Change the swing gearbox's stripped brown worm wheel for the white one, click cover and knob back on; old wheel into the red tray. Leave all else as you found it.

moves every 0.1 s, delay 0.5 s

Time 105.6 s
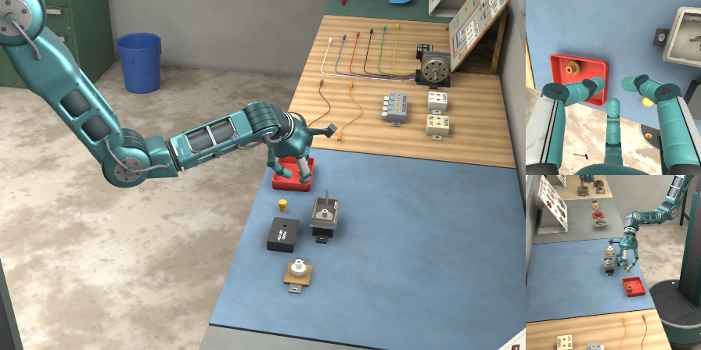C533 R518711579521594527447534423025t500479652i518511653m481511653e434672531

R499499449492495504500
R499499450492495504500
R499500450492495504500
R499500450493495505500
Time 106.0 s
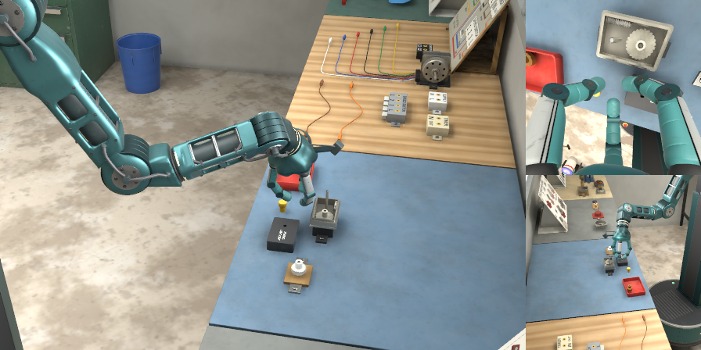C533 R517711557513597519452523415025t500479652i518511653m481511653e436671525

R499501453493495505500
R500503464495496503500
R500506478496498502500
R499505490
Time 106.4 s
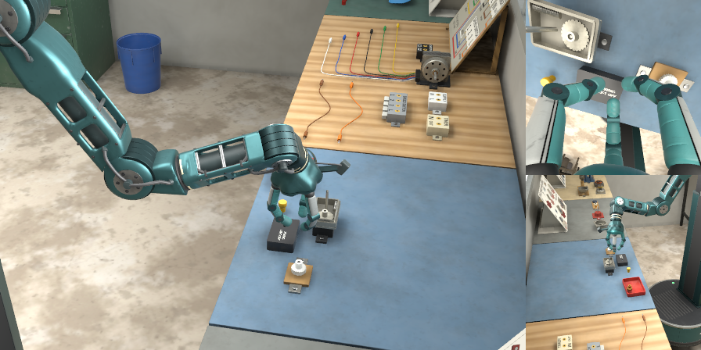C533 R517711534506599509457511410025t500479652i518511653m481511653e440669518

hold
hold
hold
R501508500
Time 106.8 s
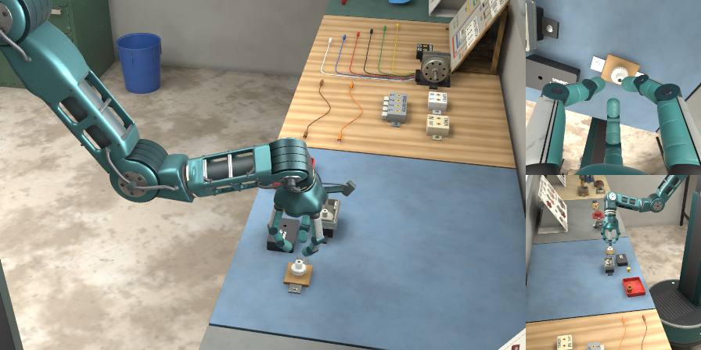C533 R516712517501600501463502407025t500479652i518511653m481511653e445666512

R501516501
R500518501
R500516501
R499510500
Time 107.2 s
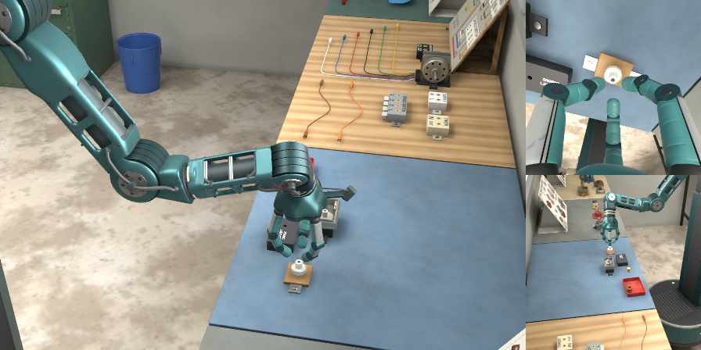C533 R516713515500600500463500407025t500479652i518511653m481511653e445666511

hold
hold
Rt500502501i497498500m503498500
Rt500504501i495497500m505497500
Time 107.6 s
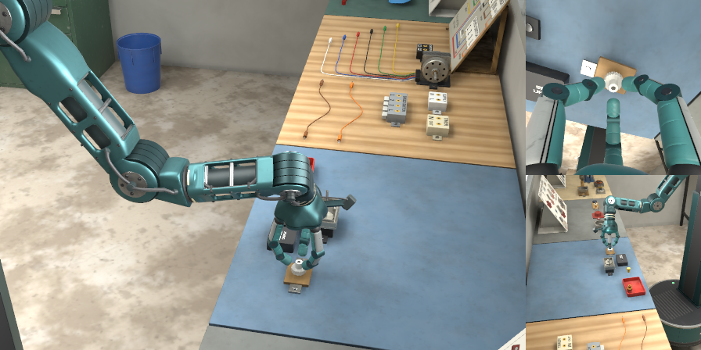C533 R516719515500600500463500407025t500479652i518511653m481511653e445666511

Rt500505500i495497500
Rt500506499i495497499m505497499
Rt500506500i495497500m505497500
Rt500505500i495497500m505497500
Rt500501500i499499500m501500500
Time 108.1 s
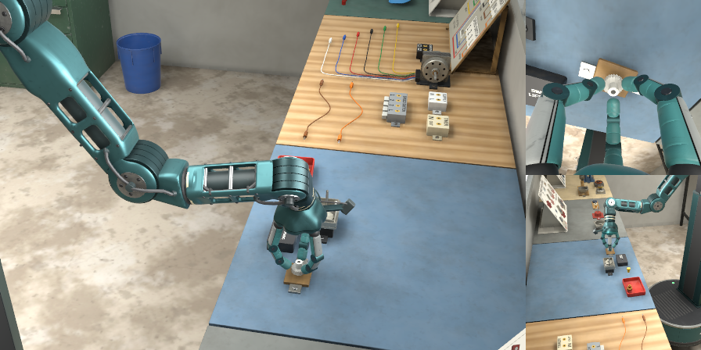C533 R516721515500600500463500407024t500479652i518510653m482510653e444666511

Rt500504497i495497496m505497496
Rt500507495i490494493m509495494
Rt500509495i488493493m511494493
hold
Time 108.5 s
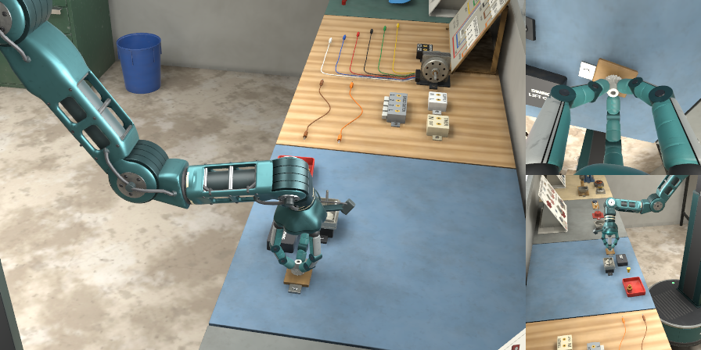C533 R516721515500600500463500407011t500486653i512507653m488507653e444666511

Rt500506497i493496496m507496496
Rt500506498
hold
hold
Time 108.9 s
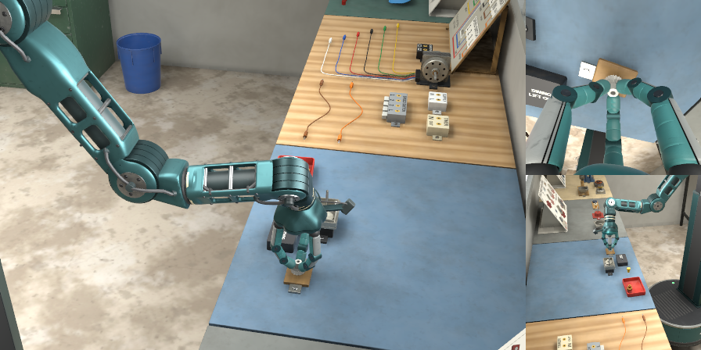C533 R516721515500600500463500407009t500487652i511506652m489506652e444666511

R500491500
R501480501
R502468504
R504461510500499500500
